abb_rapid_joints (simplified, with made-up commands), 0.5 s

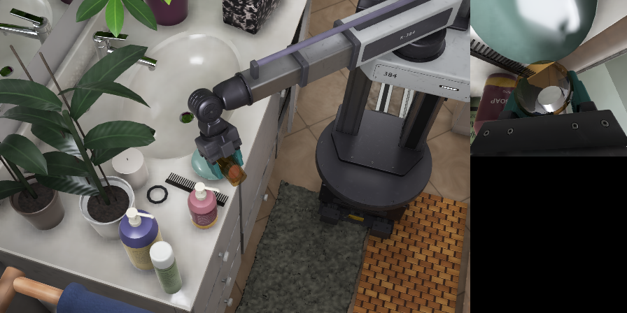R joints 43 120 120 24 -93 82, 558 -378 63, 24 34 -91, -82 58 0, 53. Torso joints 539. Base. Camera 1242 -103 1257, -51 -19 -84, -31 95 -2
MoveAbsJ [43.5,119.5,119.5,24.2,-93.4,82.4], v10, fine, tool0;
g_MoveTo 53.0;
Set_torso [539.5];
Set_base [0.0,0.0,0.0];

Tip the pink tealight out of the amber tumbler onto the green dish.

g_MoveTo 43.1;
Set_torso [528.8];
Set_base [-0.1,0.0,0.0];
